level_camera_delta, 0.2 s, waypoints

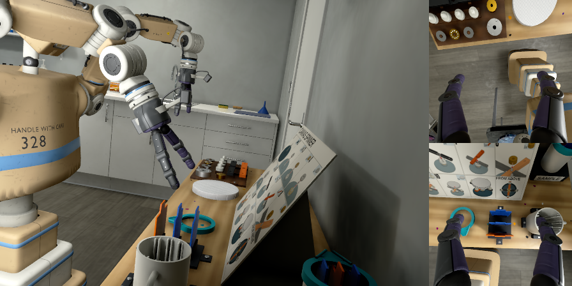R -39 183 660, 58 81 -7, -13 0 -99, 126, tips 0 -74 146, 0 74 147. L -96 122 1240, 0 100 0, -20 0 -98, 126, tips 0 75 146, 0 -74 147. Base. Camera 1175, 2 18 98, 99 -13 0

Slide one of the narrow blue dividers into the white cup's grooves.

R500502500t500502500i500497500 L500500501500500500500 B500501500
